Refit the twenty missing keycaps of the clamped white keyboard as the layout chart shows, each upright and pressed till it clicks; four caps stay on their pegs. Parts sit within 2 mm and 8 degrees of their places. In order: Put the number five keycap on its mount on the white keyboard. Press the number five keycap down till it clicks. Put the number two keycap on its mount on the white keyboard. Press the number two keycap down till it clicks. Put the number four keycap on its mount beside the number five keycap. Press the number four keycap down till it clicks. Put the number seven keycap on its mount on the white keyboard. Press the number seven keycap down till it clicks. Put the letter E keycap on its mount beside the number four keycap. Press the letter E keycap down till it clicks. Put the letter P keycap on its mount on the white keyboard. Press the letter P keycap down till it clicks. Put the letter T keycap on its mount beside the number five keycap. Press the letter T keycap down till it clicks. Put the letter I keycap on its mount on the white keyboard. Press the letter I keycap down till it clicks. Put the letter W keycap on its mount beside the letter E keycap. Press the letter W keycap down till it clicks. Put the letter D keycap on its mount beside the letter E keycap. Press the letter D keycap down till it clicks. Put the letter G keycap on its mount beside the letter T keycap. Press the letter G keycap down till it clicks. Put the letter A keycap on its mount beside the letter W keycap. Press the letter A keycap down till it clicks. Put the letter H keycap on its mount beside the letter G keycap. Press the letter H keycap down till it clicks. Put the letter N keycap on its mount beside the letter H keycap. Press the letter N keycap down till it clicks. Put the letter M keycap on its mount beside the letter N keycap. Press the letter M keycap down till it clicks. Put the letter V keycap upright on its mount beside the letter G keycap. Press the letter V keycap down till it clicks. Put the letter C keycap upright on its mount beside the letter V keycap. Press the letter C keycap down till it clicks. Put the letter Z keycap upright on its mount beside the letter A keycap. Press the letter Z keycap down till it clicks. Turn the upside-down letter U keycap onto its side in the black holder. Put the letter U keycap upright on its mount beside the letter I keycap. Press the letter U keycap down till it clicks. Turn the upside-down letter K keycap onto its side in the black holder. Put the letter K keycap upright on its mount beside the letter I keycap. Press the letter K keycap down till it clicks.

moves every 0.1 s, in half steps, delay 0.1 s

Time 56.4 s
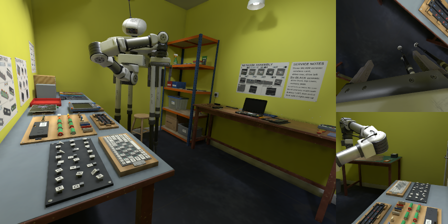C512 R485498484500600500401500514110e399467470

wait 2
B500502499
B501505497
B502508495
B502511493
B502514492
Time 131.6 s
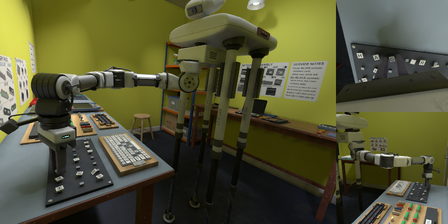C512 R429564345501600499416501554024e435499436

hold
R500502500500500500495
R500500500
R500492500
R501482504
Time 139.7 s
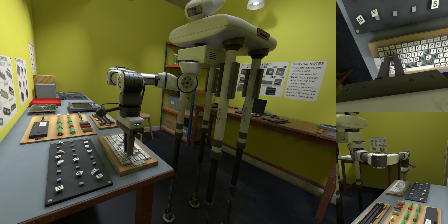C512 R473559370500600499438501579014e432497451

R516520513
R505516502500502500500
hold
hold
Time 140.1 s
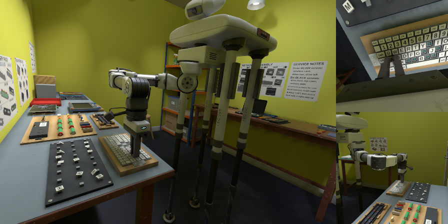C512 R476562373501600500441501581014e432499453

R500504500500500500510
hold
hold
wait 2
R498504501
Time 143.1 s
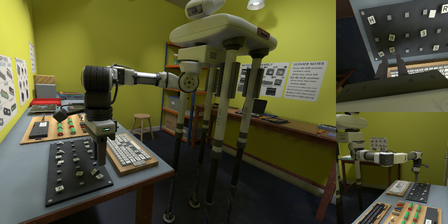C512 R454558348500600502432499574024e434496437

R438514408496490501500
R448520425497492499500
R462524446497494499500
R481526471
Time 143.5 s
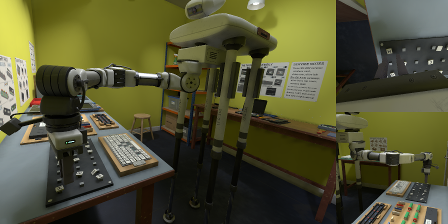C512 R443561331501600500428501570024e438497423

R494524489
R499514498
hold
hold
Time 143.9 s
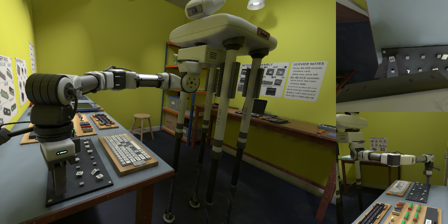C512 R441564328501600499428501569024e440499419

hold
R500500500500500500487
hold
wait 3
R500500500500500500496
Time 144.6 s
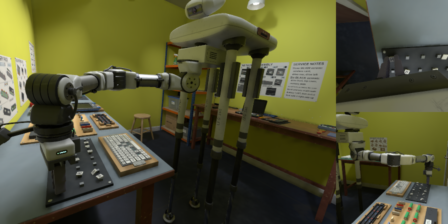C512 R441564328501600499428501569014e440499419

R500496500
R500488500500500500496
R505478513500500500505
R511474534500502500500
R520476559500506500500
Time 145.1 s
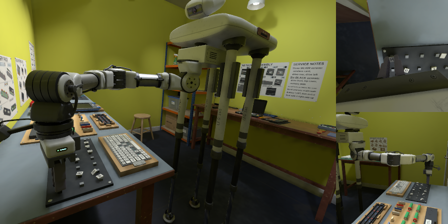C512 R441562329500600499428501569014e440498420

R529480583500508500500e475494576
R537486597500508500500e474496591
R537492604502508499500e478498596
R537498604501508497500e484498594
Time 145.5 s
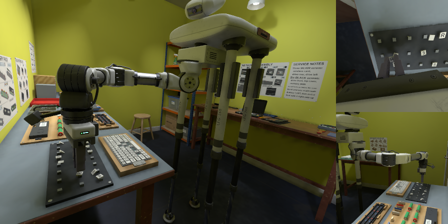C512 R447558344500600499431501572014e435496435

R536500602501508497500e490502592
R539502603502508499500
R539500603502508499500
R537504604502508499500
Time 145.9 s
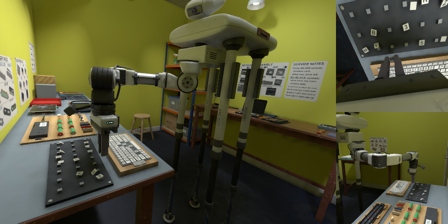C512 R454558365500600499435501576014e432496454

R536508602501508497500
R532514591502506499500
R527518571502506499500
R516520543
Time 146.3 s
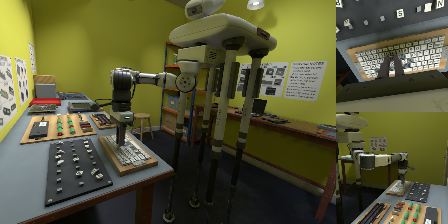C512 R461559385500600499439501579014e434496472

R507520519
R501516504
hold
hold
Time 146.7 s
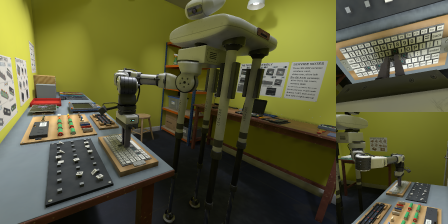C512 R463562390501600500440501580014e435497477

R500504500500500500510
hold
hold
hold
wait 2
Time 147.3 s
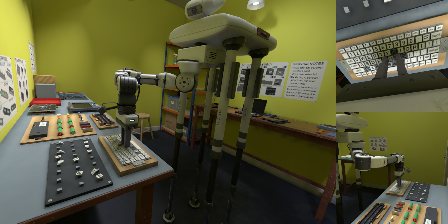C512 R463562391500600500440500580023e435497477

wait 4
R498498501500500500500
R496492506503500501500
R490492514505500502500
R486498520506500504500
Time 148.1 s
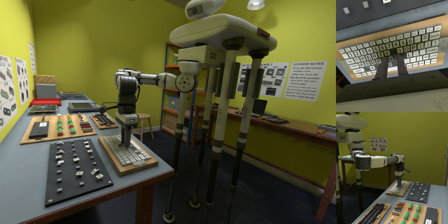C512 R462562391500600501440499580024e435497477

R489514515e502506510
R494526507
R498524501
hold
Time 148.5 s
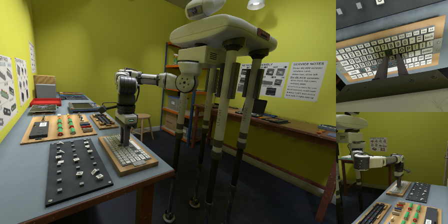C512 R461562394498600502440497580024e435497479

hold
R498504501
R496490501
R479480501
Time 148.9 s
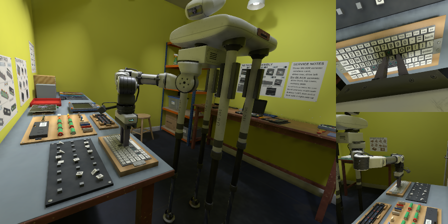C512 R461562394499600502440497580024e436497479

R458476501500498500500
R432482500497496499500
R416486498
R405492497497496499500
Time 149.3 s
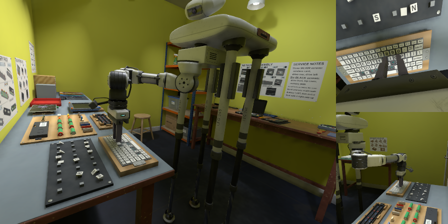C512 R451559394499600502439498579024e436494481

R405498497497496499500
R406508499497496499500
R408514499497496499500
R425520499
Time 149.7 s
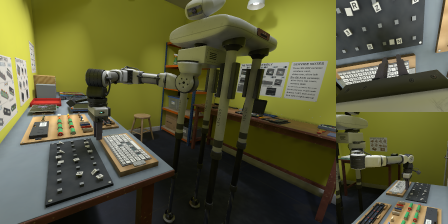C512 R432559393500600500437500578024e437495483

R446524499498498501500
R474524499
R491522499
R500514500500500500500
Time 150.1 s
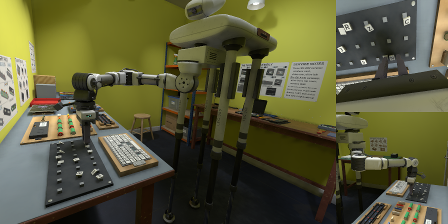C512 R422563393501600499436501577024e437497483

Re501510502
hold
hold
hold
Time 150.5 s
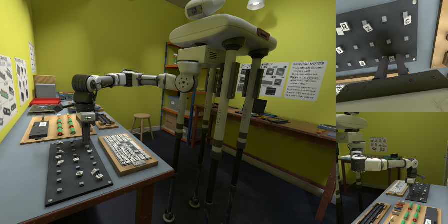C512 R422564393501600499436501577024e437499482

R500500500500500500487
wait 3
R500500500500500500496
hold
R500496500500500500496
R500486500500500500505
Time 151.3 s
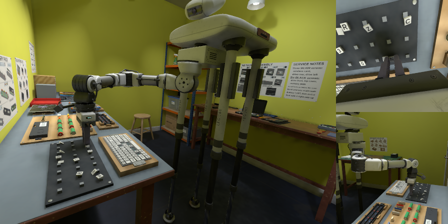C512 R422564393501600499436501577014e437499483

R513476500
R535474502500502500500
R563476502
R587480504500504500500
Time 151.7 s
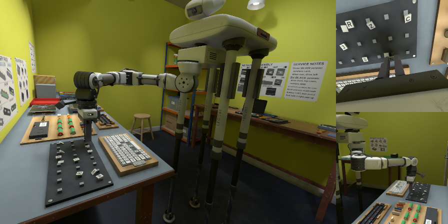C512 R425561393501600499436501577014e437497483

R601486502
R606494503502504499500
R608502504501504497500e497508493
R608510504501504497500
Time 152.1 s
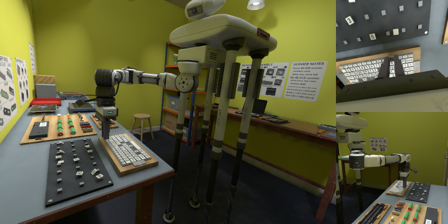C512 R444557394500600499438501579014e437494484

R595514503499504498500
R574518502
R546518502500502500500
R522520500
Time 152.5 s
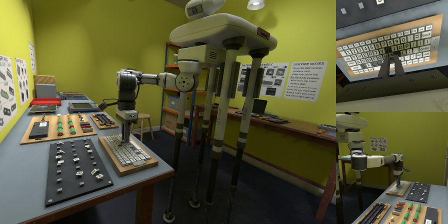C512 R463560395501600499440501580014e436497482

R506516500
hold
hold
R497502499
